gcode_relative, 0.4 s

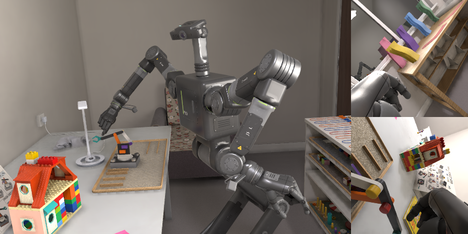R 374 -493 186, 48 -15 -86, 44 89 8, 17, tips 15 24 124, 15 70 125, 6 44 75, -10 40 66, -21 39 60. L 46 622 170, -37 25 -89, 52 -74 -42, 35, tips 15 -12 124, 15 -81 125, 7 -44 74, -10 -41 66, -22 -39 60. Base. Camera 665 1323 696, -35 -90 -24, -92 38 -7

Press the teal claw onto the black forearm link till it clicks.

T1 G91 G1 X3.4 Y-0.9 Z-8.6 A-0.4 B-0.2 C0.0 S17.6
T2 G91 G1 X-0.1 Y0.4 Z-0.2 A0.0 B0.0 C0.0 S35.4
